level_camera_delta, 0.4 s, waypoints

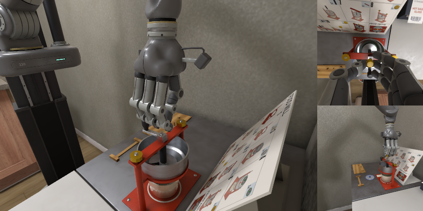R 0 189 359, -4 100 -3, -64 -5 -77, 17, tips 0 -21 176, 30 15 177, 0 19 179, -30 15 177. Base. Camera 426, -2 41 91, 100 5 0

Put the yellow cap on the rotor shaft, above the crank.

R496511500499500501485t500506498i500497499m500492498r500497499 B500500500
